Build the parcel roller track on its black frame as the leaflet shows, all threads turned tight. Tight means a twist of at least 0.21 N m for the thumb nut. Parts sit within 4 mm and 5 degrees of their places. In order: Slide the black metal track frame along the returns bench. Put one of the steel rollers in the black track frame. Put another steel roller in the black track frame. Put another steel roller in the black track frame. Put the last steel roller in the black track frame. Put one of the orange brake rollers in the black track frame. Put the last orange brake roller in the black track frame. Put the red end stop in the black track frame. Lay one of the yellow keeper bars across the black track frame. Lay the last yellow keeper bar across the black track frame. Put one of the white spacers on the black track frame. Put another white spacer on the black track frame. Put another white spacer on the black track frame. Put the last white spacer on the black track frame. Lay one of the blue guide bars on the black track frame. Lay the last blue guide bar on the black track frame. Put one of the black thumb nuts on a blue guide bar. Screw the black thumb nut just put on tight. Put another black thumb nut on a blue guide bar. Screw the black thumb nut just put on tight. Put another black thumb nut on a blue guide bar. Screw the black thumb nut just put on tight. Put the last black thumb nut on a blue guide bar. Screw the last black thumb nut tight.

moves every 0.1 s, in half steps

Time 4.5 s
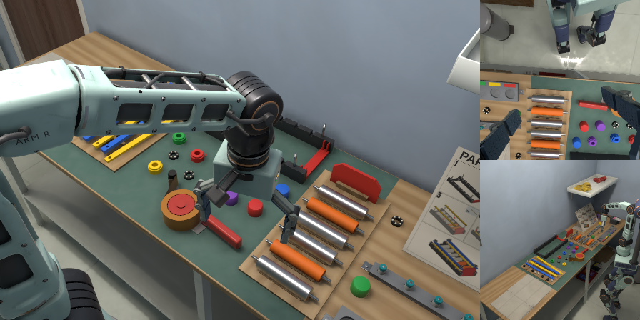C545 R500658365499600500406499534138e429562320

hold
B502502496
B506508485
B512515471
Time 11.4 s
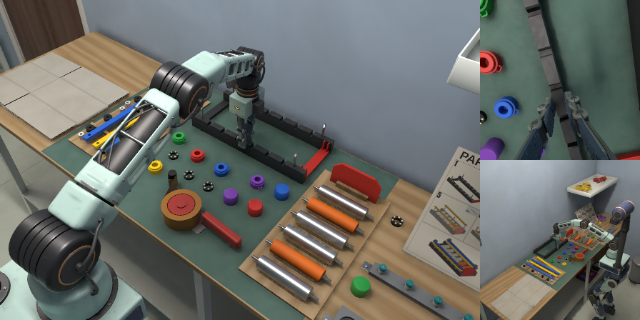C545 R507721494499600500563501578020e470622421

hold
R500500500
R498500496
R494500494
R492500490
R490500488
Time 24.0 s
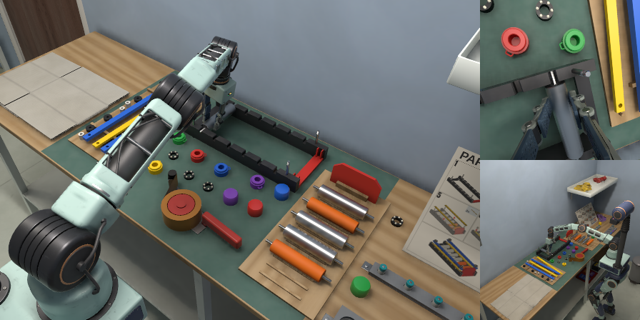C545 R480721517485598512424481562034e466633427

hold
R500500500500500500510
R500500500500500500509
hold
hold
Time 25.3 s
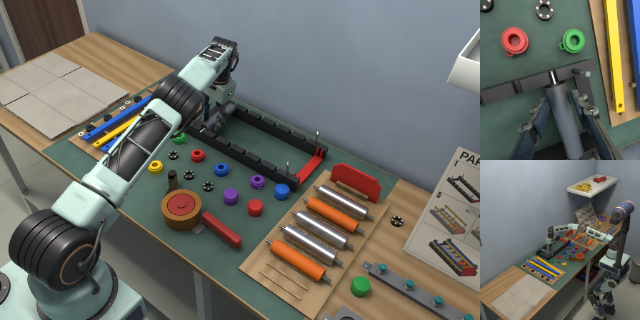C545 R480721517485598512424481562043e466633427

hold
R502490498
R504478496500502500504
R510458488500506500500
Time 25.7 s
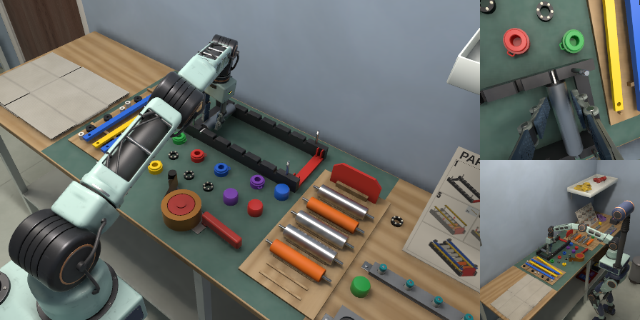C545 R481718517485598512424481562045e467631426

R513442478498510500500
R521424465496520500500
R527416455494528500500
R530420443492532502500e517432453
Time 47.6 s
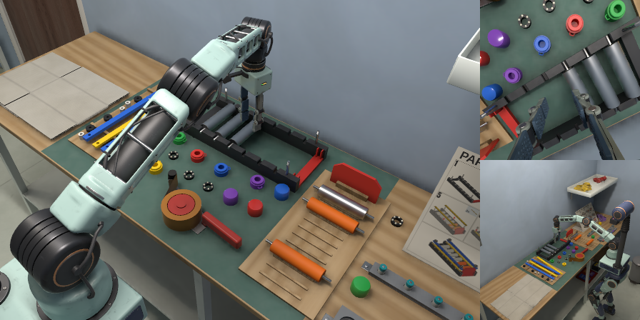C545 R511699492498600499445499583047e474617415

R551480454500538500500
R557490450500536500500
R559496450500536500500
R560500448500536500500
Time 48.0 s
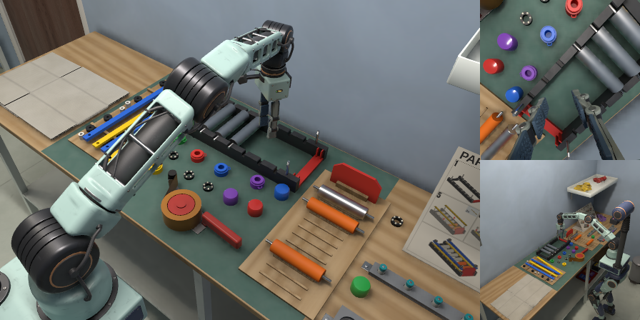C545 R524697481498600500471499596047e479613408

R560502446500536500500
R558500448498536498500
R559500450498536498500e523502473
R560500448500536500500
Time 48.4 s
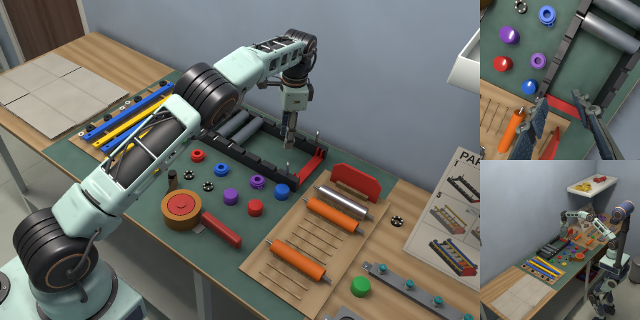C545 R537697470498600500498500600047e484612402

R560502446500536500500
R558508448500536500500
R557514452500536498500
R557524452500536498500
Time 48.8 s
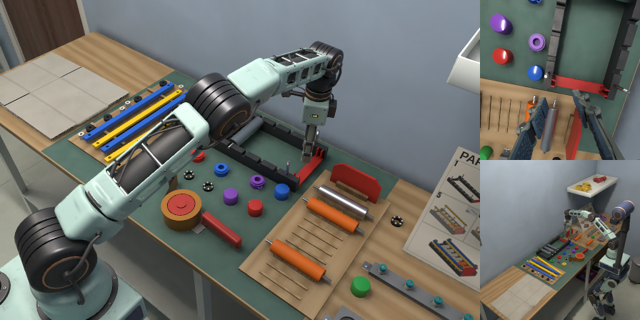C545 R550699459499600500525500597047e489614397

R553532454500536500500
R553538454500538500500
R553538454500536498500
R547536459500534498500
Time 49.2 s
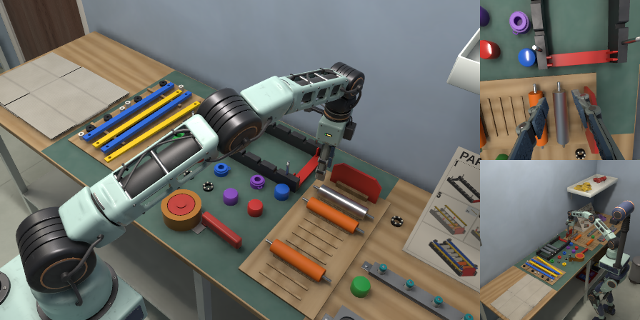C545 R561707449499600500551500586047e494620395

R543534463500530500500
R531526473500520500500
R520516483500514498500
R508504494
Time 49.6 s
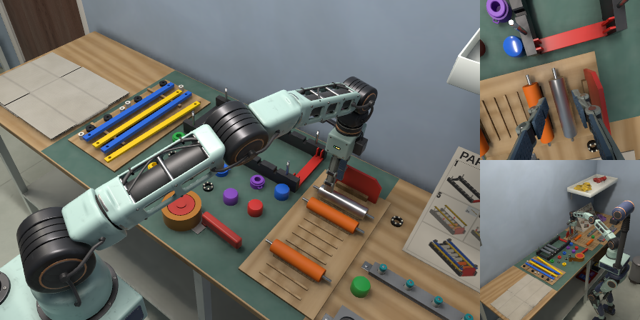C545 R567712443499600501563500578047e497625393

hold
hold
R500510500
R500522500
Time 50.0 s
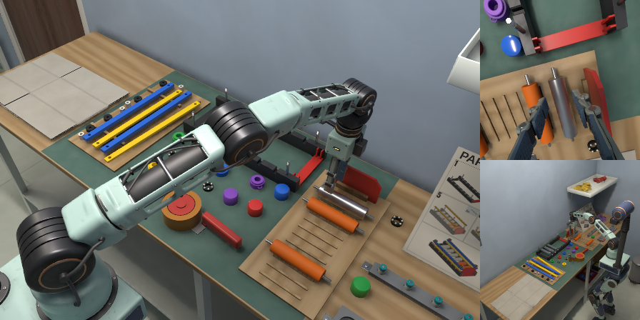C545 R567713443499600501563500578047e497625393

R500536500
R498542500
R498540500
R500534500
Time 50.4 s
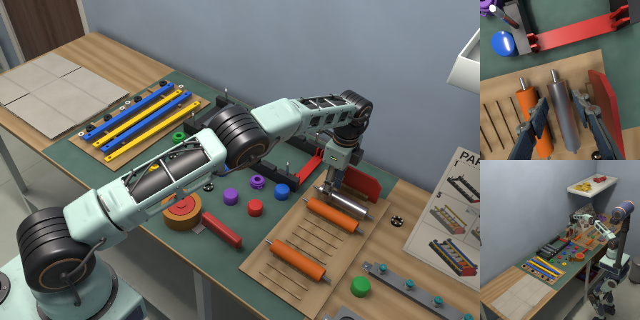C545 R566722443499600500563500578047e498628393

R502526500
R500514502
R500504500
R500502500
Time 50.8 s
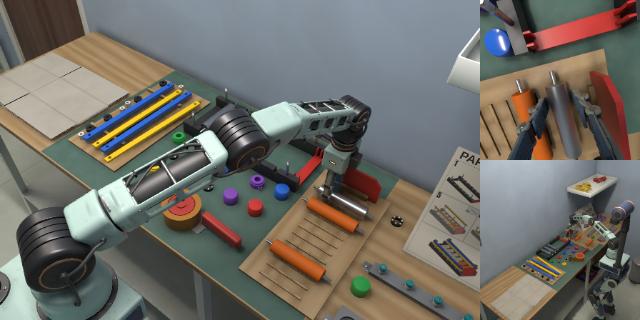C545 R566725443499600500563500578047e498630394

R500500500500502500460
R500500500500502500460
R500500500500500500460
R500500500500500500460
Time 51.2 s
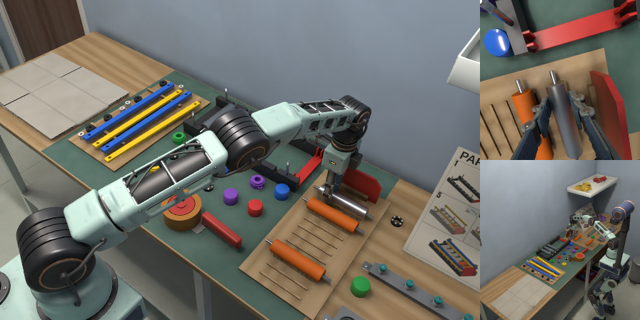C545 R566725443499600500564500577035e498631394

R502500500502500500490
R500500500502500500490
R500500500500500500490
hold
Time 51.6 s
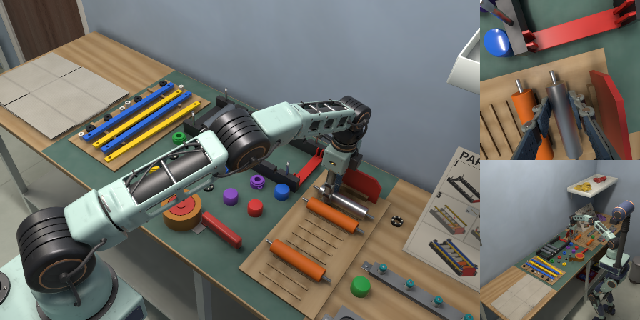C545 R566725443499600501564500577034e498630393

hold
hold
hold
R500490500
R500480502500498500500
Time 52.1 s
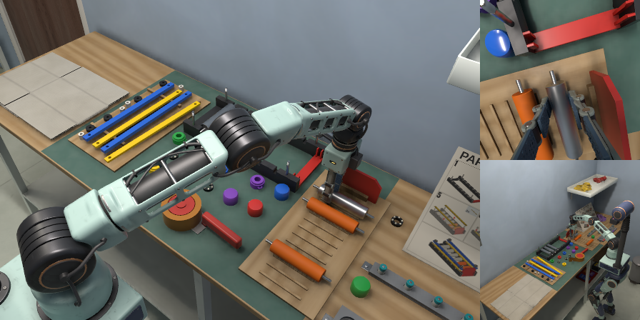C545 R566724443499600501563500577034e498630393

R494464502500494500500
R484454502500490500500
R472448505500482500500
R460450507498474500500e482442487
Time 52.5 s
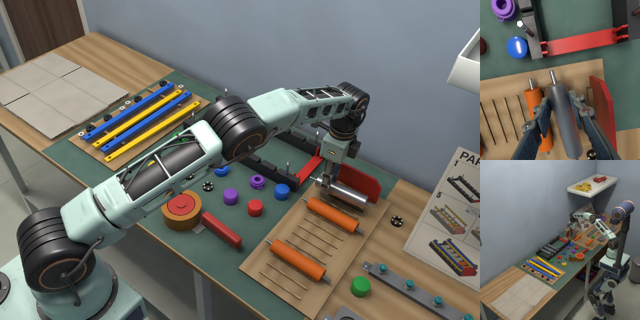C545 R562714445499600501555500584034e496622392

R450452511498468500500
R448456512500464500500
R448456512500464502500
R446456512500464502500
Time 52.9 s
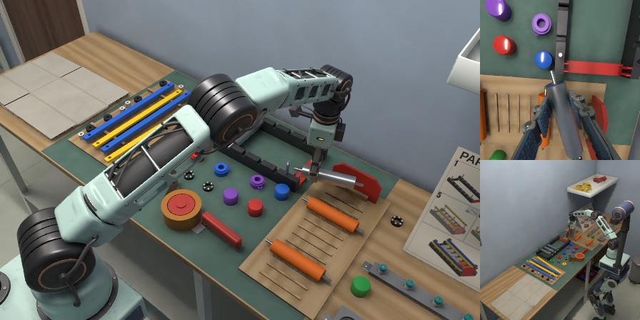C545 R551704447499600501531499595034e491609389

R446458516500464500500
R447462518500464500500
R447472524498464500500
R449482532498464500500
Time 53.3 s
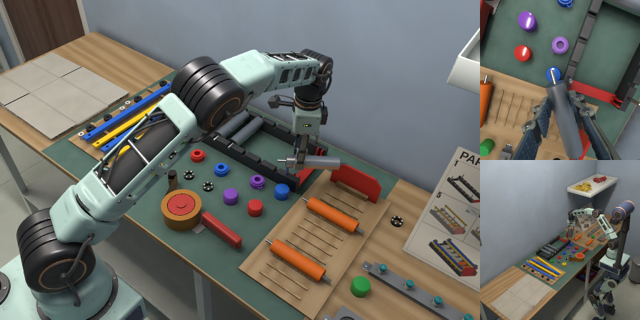C545 R539697452499600501503499600034e485600388

R447490542500464500500
R449496544500464502500
R447498546500464502500e492502514
R449500548500464500500e492504516
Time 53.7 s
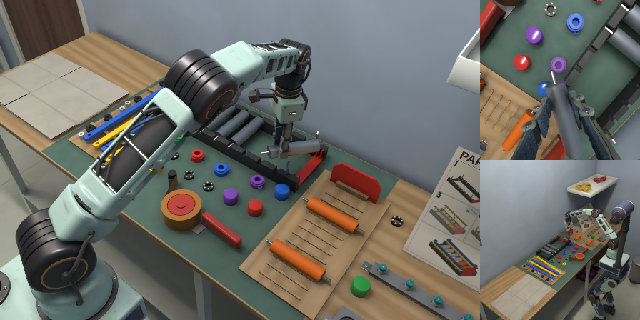C545 R528696461498600500476499597034e482599391

R453504549500464500500
R460510551500464500500
R468518553502464500500
R474522559502464498500
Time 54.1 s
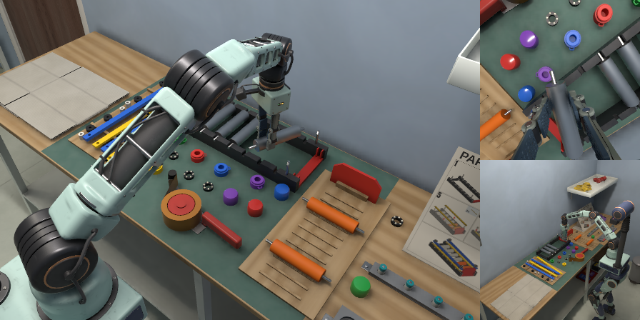C545 R520699473498600501450499587034e481603397

R478526561500464498500
R480528561500464500500
R482530557502466500500
R484530553502470498500
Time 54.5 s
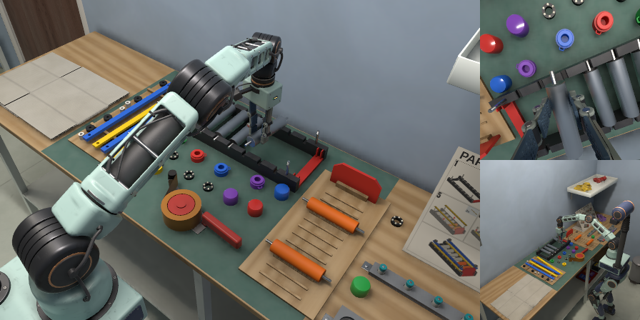C545 R516706486498600500429499571034e480613407

R487530540502476498500
R491530526502484500500
R496524514502492500500
R498516506
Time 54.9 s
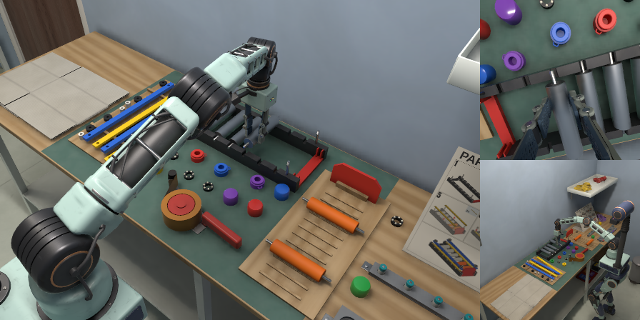C545 R514712491498600501422498563034e479620412

R500508500
hold
hold
hold
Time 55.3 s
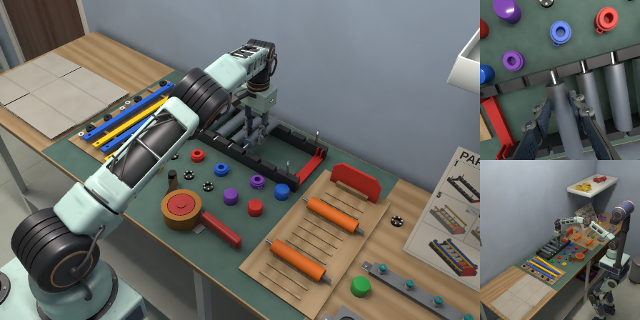C545 R514713491499600501423498563034e480621412

R500504502
R500508502500498500500
R498514500
R498518500
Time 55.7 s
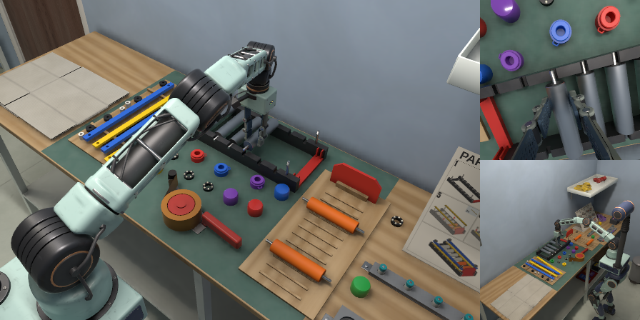C545 R514715491498600501422498562034e480622413

R498520500
R498518500
R500516500
R500514500
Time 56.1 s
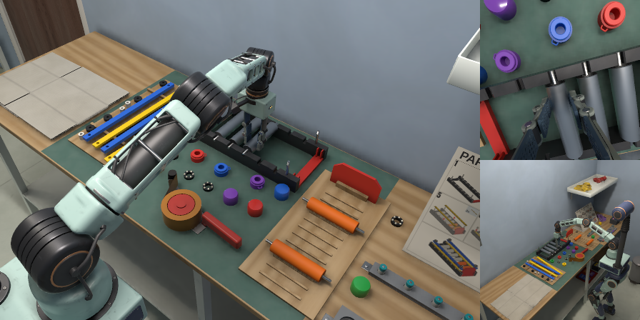C545 R514719491498600501422498563034e480623413

R500510500
R500504500
R500502500
R500500500
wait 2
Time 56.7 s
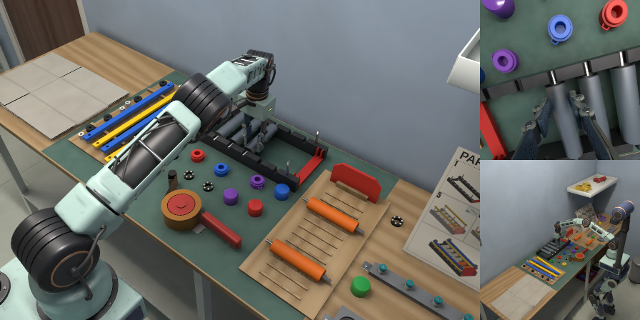C545 R513720491498600501422498563034e480624414

R500500500500500500510
R500500500500500500509
hold
hold
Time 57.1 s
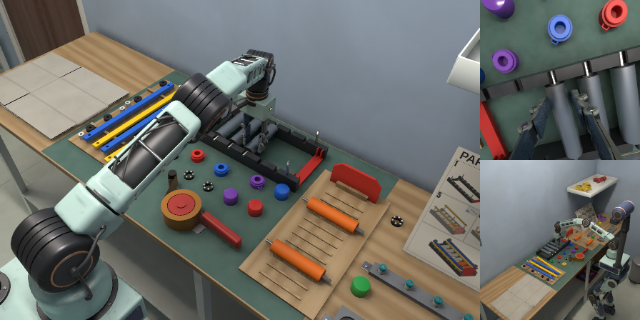C545 R513720491498600501422498563043e480624414

hold
hold
hold
hold
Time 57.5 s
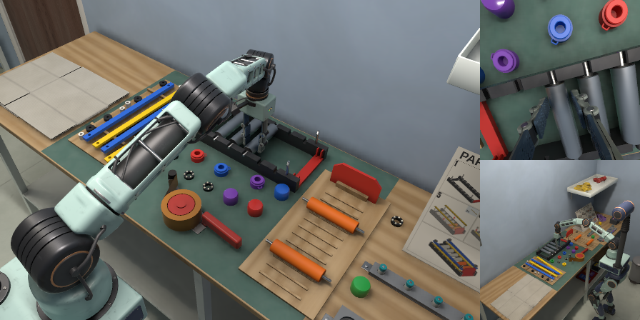C545 R513720491499600501422498563043e480624414

hold
R500490500
R500480498500500500504
R502464490500506500500
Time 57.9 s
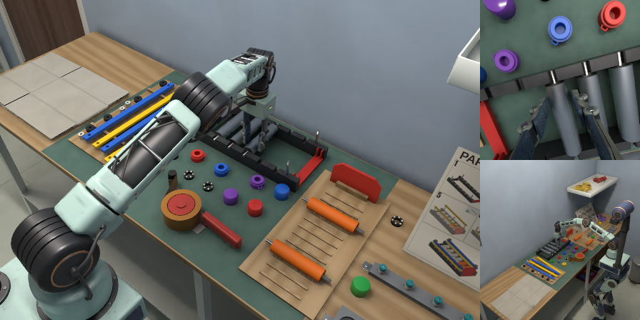C545 R513718491499600501422498563044e480623413

R503454480500512500500e507466478
R507450466500520500500
R509452452500526500500
R510460440500532500500
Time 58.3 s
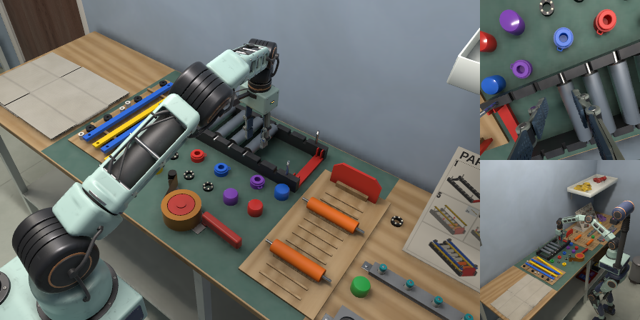C545 R515708484499600501432499573047e481613406

R512472432500536500500
R514484426500538502500
R514494422498538502500
R514500422498536502500
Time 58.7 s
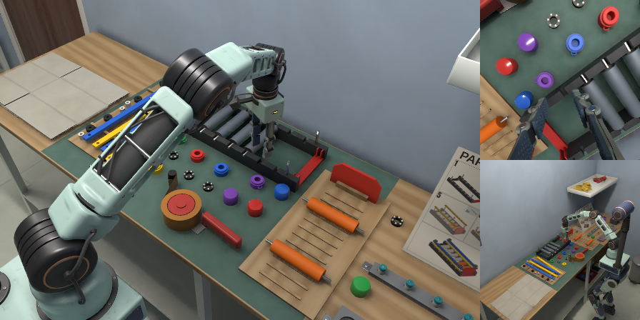C545 R517704468499600501455499589047e481600395

R512500422500536500500
R514498420500536500500
R514498422498536502500
R514500422498536502500
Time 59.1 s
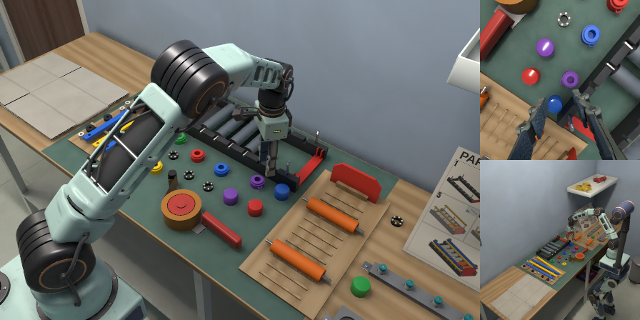C545 R520704451499600501481499598047e479591385

R514502422500536500500
R512500420500536500500e491474458
R514500420498536502500e493476460
R514504422498536502500e491480466
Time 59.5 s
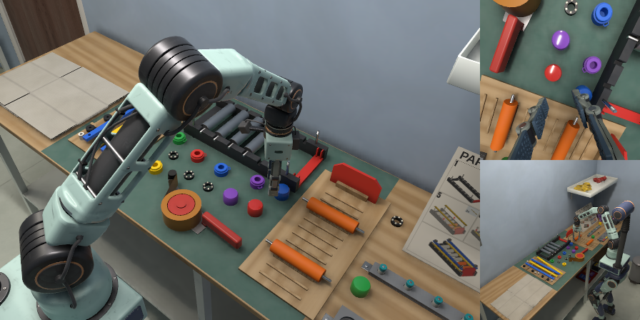C545 R523704433499600501508499600047e476585376

R512508426500536500500e489482468
R512512422500538500500
R514514422500538500500
R514518422498536500500
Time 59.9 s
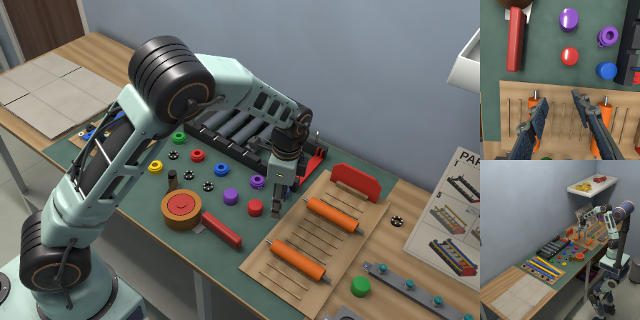C545 R525707416499600502536499593047e474581369

R512520426498534502500
R514520430500534500500
R512516438500530500500
R507512454498522500500
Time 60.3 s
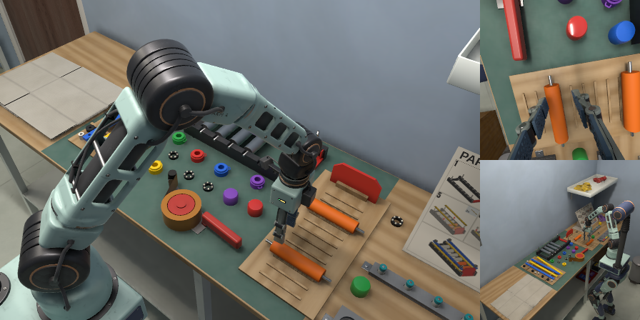C545 R528711401499600502558499581047e474580365

R505508472498514500500
R502504486
R500500494500502500500
hold
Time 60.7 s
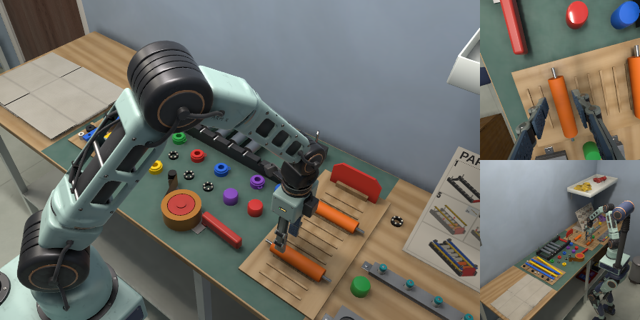C545 R529712397499600501563500577047e474580364

hold
R500510502
R498522500
R498536500
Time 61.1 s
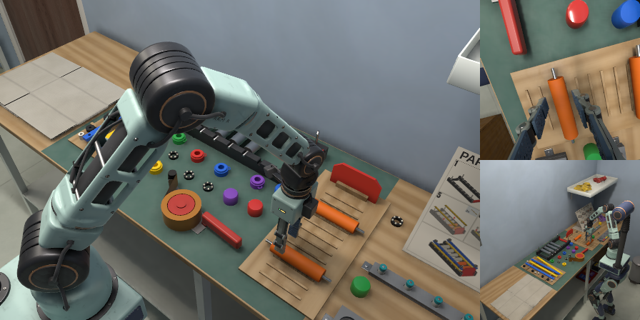C545 R528714397499600501563500577047e475581365

R498542500
R498542500
R500534500
R500524500
